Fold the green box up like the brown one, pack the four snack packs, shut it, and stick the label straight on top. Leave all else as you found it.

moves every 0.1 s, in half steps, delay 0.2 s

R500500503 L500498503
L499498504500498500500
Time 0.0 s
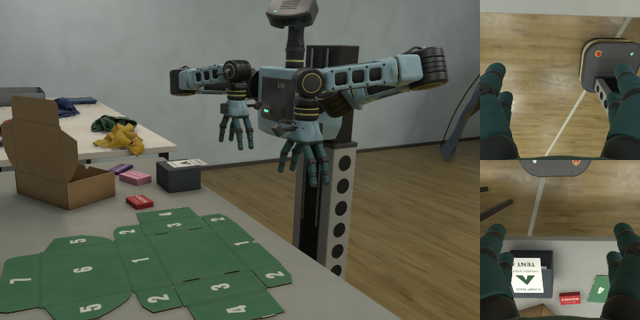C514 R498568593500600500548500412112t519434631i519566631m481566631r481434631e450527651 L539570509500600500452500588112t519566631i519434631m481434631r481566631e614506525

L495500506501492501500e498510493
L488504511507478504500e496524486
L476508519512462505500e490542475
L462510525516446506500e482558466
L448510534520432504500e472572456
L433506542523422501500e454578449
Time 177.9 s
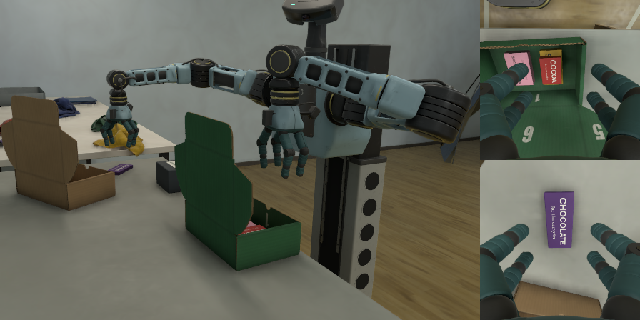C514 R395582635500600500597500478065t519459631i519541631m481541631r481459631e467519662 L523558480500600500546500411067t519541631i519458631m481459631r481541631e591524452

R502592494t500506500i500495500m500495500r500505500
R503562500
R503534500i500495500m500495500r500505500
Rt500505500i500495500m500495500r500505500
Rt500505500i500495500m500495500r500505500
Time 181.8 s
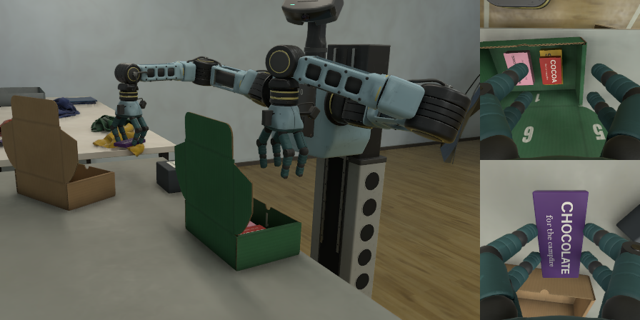C514 R410573614498600500591502459046t519470631i519532631m481532631r481469631e469518665 L523558480500600500546500411067t519541631i519458631m481459631r481541631e591524452

R593496395499530499500e484478470
R591496394499530499500e481474462
R591496394497530500500e479474455
R593496395496532499500
R594496394496532499500
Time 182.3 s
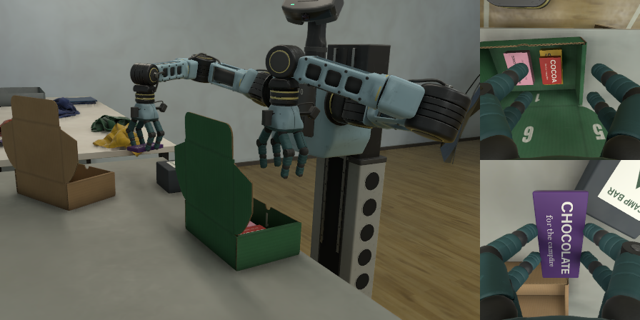C514 R427572593497600500581502441046t519470631i519532631m481532631r481469631e467514661 L523558480500600500546500411067t519541631i519458631m481459631r481541631e591524452

R593496395497532500500
R589496400497530500500
R566498428
R539500459499512499500
hold
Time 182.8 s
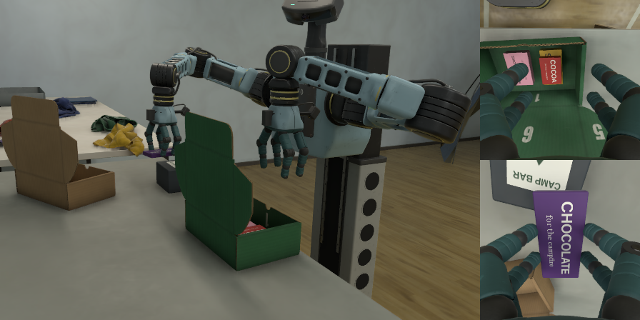C514 R445571572496600499566502425046t519470631i519532631m481532631r481469631e462509649 L523558480500600500546500411067t519541631i519458631m481459631r481541631e591524452

hold
hold
R503498500499500499500
hold
hold
B498503500
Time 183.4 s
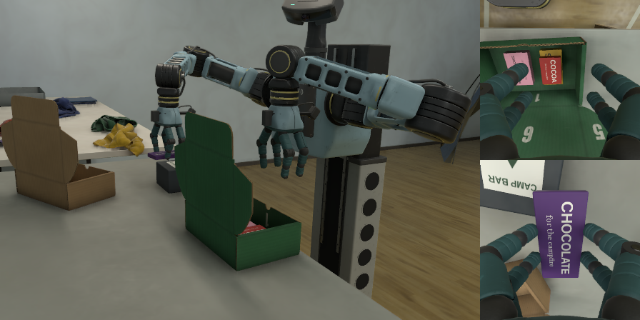C514 R448572568497600499563501423046t519470631i519532631m481532631r481469631e461508644 L523558480500600500546500411067t519541631i519458631m481459631r481541631e591524452

B493510502
B484521504
B476533506
B470542507
B465547508
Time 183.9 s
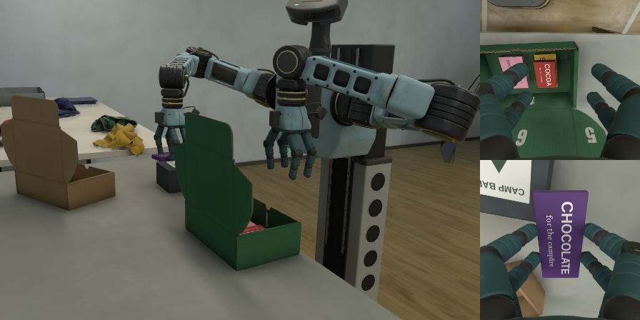C514 R453572565498600498564500423046t519470631i519532631m481531631r481469631e465508642 L529558477501600500547500412067t519541631i519458631m481459631r481541631e596524450

B463550508
B463550508
B465548508
B469542508
B475534506
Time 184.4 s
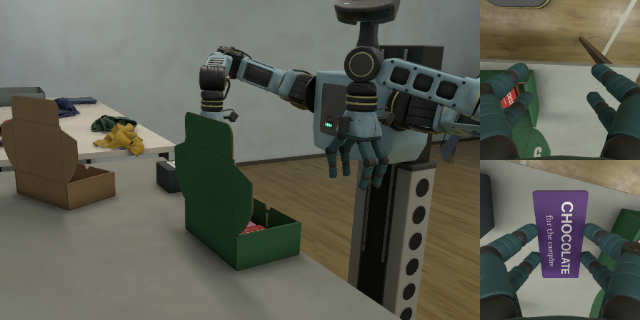C514 R483571547497600499566501425046t519470631i519532631m481532631r481469631e490508626 L562558462500600500550500413067t519541631i519458631m481459631r481541631e627524437

B483524504
B491512502
R495502506
hold
hold
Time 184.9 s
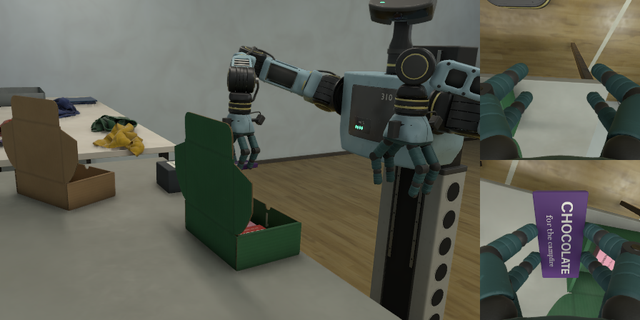C514 R499571538497600499567501426046t519470631i519532631m481532631r481469631e507508615 L579558454500600500551501414067t519541631i519458631m481459631r481541631e647524430

hold
hold
hold
hold
hold
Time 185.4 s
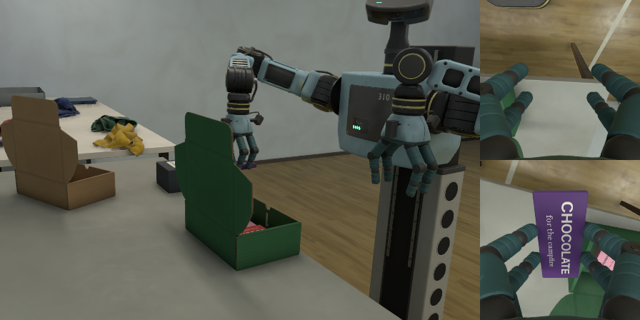C514 R498572539497600499567501426046t519470631i519532631m481532631r481469631e507508616 L578558454500600500551500414067t519541631i519458631m481459631r481541631e647524430

hold
hold
R503502457499506501500
R503506409499514501500
R505510371497518503500
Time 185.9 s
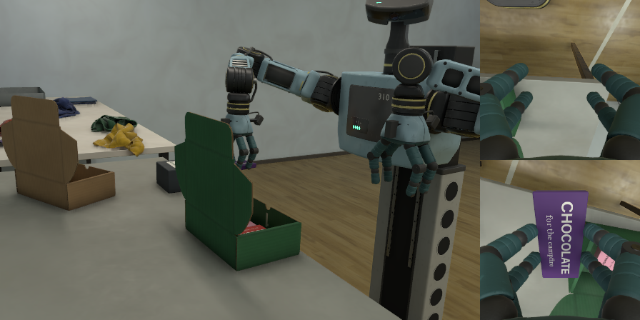C514 R498572539497600499567501426046t519470631i519532631m481531631r481469631e507508616 L578558454500600500551500414067t519541631i519458631m481459631r481541631e647524430

R505514355497520503500
R507514354495522503500
R505516358495522503500
R501534381495518503500
R497556407495512503500
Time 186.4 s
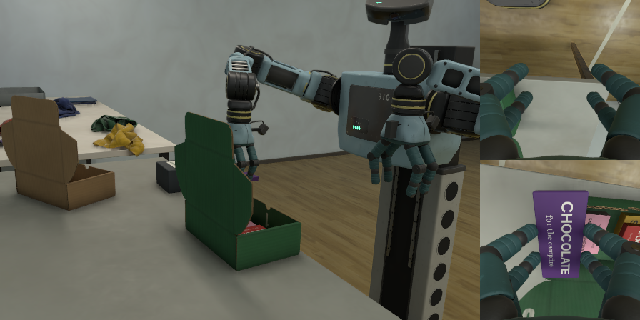C514 R498574513496600498557501418046t519470631i519532631m481531631r481469631e505507593 L578558454500600500551500414067t519541631i519458631m481459631r481541631e647524430

R494574441
R492582469496504502500
R494582489
R496574499t500504500i500493499m500494499r500506499
R499552501t500501500i500498500m500498500r500502500
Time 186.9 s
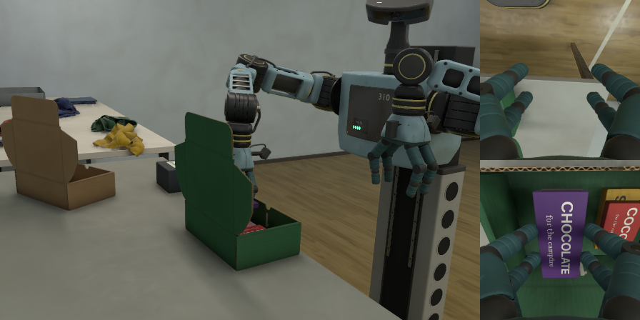C514 R497586498494600497551500414046t519470631i519532631m481532631r481469631e507514575 L578558454500600500551500414067t519541631i519458631m481459631r481541631e647524430

R500528503t500499500i500501500m500501500r500499500
Rt500497500i500503500m500503500r500497500
Rt500495500i500505500m500505500r500495500
Rt500493500i500507500m500507500r500493500
Ri500504500m500505500
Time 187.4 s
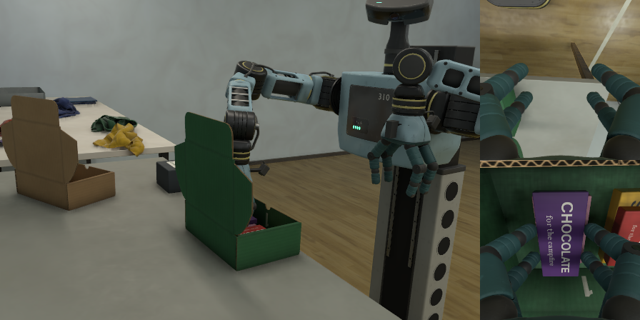C514 R497595497494600496551500414050t519468631i519534631m481533631r481467631e507519573 L578558454500600500551500414067t519541631i519458631m481459631r481541631e647524430

Rt500497500
Rr500499500
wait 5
R499500504
hold
hold
hold
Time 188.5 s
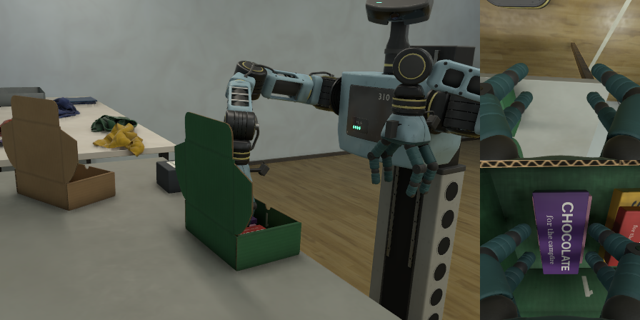C514 R497595497494600496551500414060t519462631i519538631m481539631r481462631e507519573 L578558454500600500551500414067t519541631i519458631m481459631r481541631e647524430

hold
R506462505 L457498488500528503500t500488500i500512500m500512500r500488500
R512426511500498500500t500506500i500494500m500494500r500506500e504458511 L413496474500558506500
R520396523500494500500t500512500i500488500m500488500r500512500 L379496462501580508500t500488500i500512500m500512500r500488500
R520390541500484500500t500512500i500488500m500488500r500512500 L366496456499590510500t500488500i500512500m500512500r500488500
R513400570499462501500t500512500i500488500m500488500r500512500 L363498456499592513500t500498500i500506500m500505500r500495500
